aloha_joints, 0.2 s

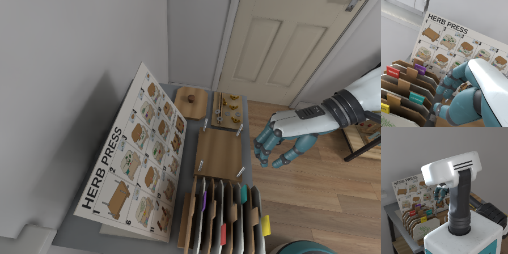R joints 15 45 108 43 -69 33, 534 -393 258, 22 28 -94, 96 -25 15, 14, tips 15 33 125, 23 61 125, 6 61 126, -10 40 66, -21 39 60. Torso joints 419. Base. Camera 746 -232 608, -11 -58 -80, -99 9 8
[0.269, 0.787, 1.884, 0.753, -1.203, 0.581, 0.14, 0.015, 0.033, 0.125, 0.023, 0.061, 0.125, 0.006, 0.061, 0.126, -0.010, 0.040, 0.066, -0.021, 0.039, 0.060, 0.419, 0.000, 0.000, 0.000]

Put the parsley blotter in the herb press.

[0.271, 0.793, 1.891, 0.756, -1.205, 0.588, 0.14, 0.015, 0.033, 0.125, 0.024, 0.060, 0.126, 0.006, 0.061, 0.126, -0.010, 0.041, 0.066, -0.021, 0.039, 0.060, 0.405, 0.000, 0.000, 0.000]
